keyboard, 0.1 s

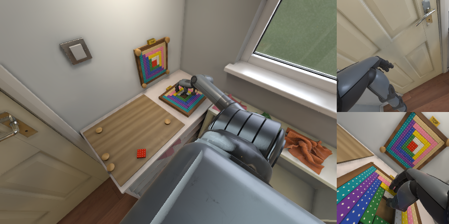R 84 603 672, -20 96 18, -74 -27 62, 26, tips 16 26 124, 25 68 125, 6 68 125, -13 40 66. L -643 403 -155, 0 100 0, 77 0 -64, 96, tips 17 13 122, 29 -106 123, 6 -107 125, -18 -107 121. Base. Head -50 51. Camera 639, 0 78 63, 100 0 0

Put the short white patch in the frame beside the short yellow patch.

R> a1
